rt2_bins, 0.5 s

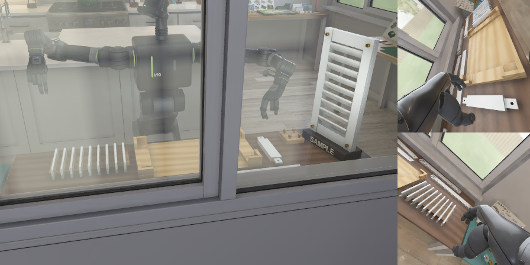R 244 -563 1081, 0 0 -100, 100 -1 0, 60, tips 15 8 124, 24 84 126, 6 83 125, -9 40 66, -21 39 60. L 483 404 952, 18 6 -98, -45 89 -3, 64, tips 15 -7 124, 24 -86 126, 6 -87 125, -10 -40 66, -21 -39 59. Base. Camera 1927 -368 1653, -86 26 -45, 28 96 1

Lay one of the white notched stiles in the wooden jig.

0 209 145 88 128 129 126 109 128 131 128 128 127 128 129 127 128 127 128 128 128 127 128 115 160 102 149 95 73 94 128 127 128 129 129 128 128 130 128 128 128 128 128 128 128 128 128 128
